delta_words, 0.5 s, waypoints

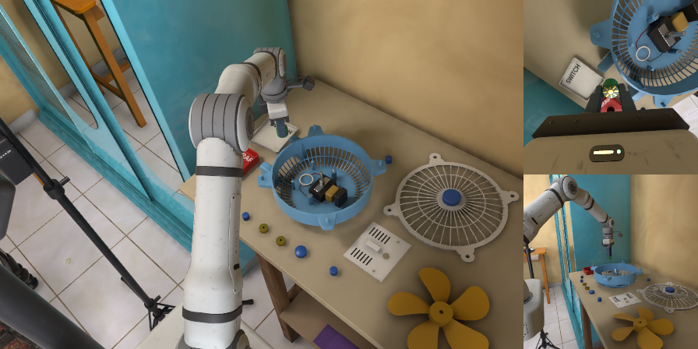R -100 958 907, 0 100 1, 10 1 -99, 29. Camera 1095, -12 78 61, 99 16 0

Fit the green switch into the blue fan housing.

R right 46 down 9 near 78 cw 44 tipleft 1 close 29
